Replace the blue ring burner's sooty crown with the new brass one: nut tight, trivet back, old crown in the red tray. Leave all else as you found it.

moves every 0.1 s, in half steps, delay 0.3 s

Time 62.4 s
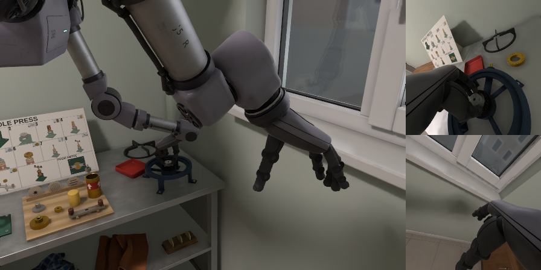C522 R535564364500600500598500520096t515488623i526605624m505606625r484606622l460602603e467463314 L462645545500600500592500460028t515475624i522433626m505431626r488457556l472460550e417569500

L499500498502622499500i500497500r500501505
L500500500501622497500m500500499r500501505l500501504
L497500499499622498500r500501505l500501505
L497500499499618498500r500501505
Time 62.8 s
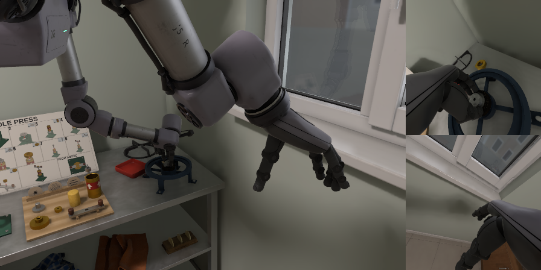C522 R535564363500600500598500520096t515488623i526605624m505606625r484606622l460602603e467463314 L462645544499600499531500405035t515478624i523429626m505427626r488458557l472460551e397572492

L497500499499614498500l500501504
L498498501498608496500
L498498501498602496500
L498498501499596498500
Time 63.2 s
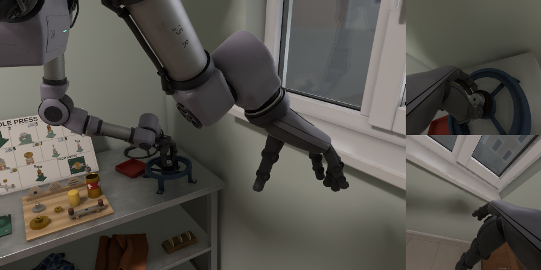C522 R535564363500600500598500520096t515488623i526605624m505606625r484606622l460602603e466463314 L461645544498600500448499415036t515478624i523427626m505427625r489460564l473462558e377570496

L500500500499596498500
L500500500497598499500
L500498500497600499500
L500498500498604501500
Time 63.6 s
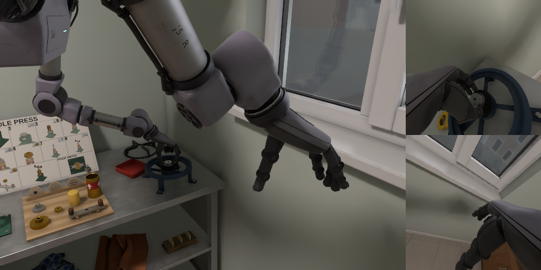C522 R535564363500600500598500520096t515488623i526605624m505606625r484606622l460602603e466463314 L461645544499600501404499472036t515478624i523427626m505427625r489460566l473463560e369566509

L498498501496612502500
L501496502496620502500
L501496502496622500500
L500498500496622502500
